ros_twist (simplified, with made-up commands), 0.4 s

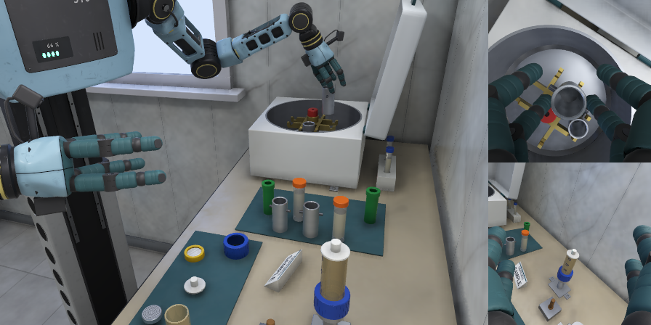R 518 -131 401, 40 91 -10, 89 -36 29, 112, tips 19 -66 131, 19 66 131, -19 66 131, -19 -66 131. L 328 671 274, 28 39 -88, 81 -58 0, 48, tips 19 32 131, 19 -32 131, -19 -25 135, -19 24 135. Base. Camera 903 -361 602, -61 65 -45, 75 66 -5

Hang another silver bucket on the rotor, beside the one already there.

right_twist: {linear: {x: 0.001, y: 0.001, z: 0.000}, angular: {x: 0.00, y: 0.00, z: 0.00}}
right_gripper: {position: 0.112}
right_thumb: {thumb_x: 0.000, thumb_y: 0.000, thumb_z: 0.000}
right_index: {index_x: 0.000, index_y: 0.000, index_z: 0.000}
right_middle: {middle_x: 0.000, middle_y: 0.000, middle_z: 0.000}
right_ring: {ring_x: 0.000, ring_y: 0.000, ring_z: 0.000}
left_twist: {linear: {x: 0.015, y: 0.024, z: -0.064}, angular: {x: 0.01, y: 0.00, z: -0.03}}
left_gripper: {position: 0.048}
left_thumb: {thumb_x: 0.000, thumb_y: 0.000, thumb_z: 0.000}
left_index: {index_x: 0.000, index_y: 0.000, index_z: 0.000}
left_middle: {middle_x: 0.000, middle_y: 0.000, middle_z: 0.000}
left_ring: {ring_x: 0.000, ring_y: 0.000, ring_z: 0.000}
cmd_vel: {linear: {x: 0.000, y: 0.000}, angular: {z: 0.000}}
